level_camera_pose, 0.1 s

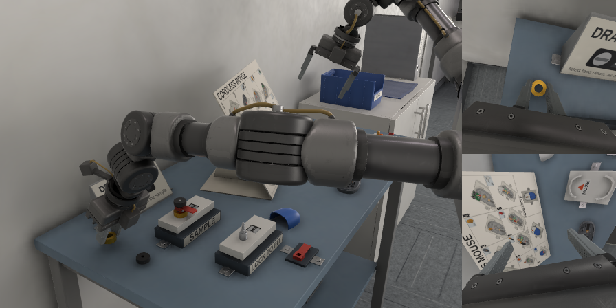R 246 296 1163, -36 92 13, 89 38 -24, 110. L -254 505 760, -38 87 30, 62 0 79, 27. Camera 538, 0 40 92, 100 0 0
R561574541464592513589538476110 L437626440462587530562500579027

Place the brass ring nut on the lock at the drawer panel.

R562574541 L440616440461587528558500581000
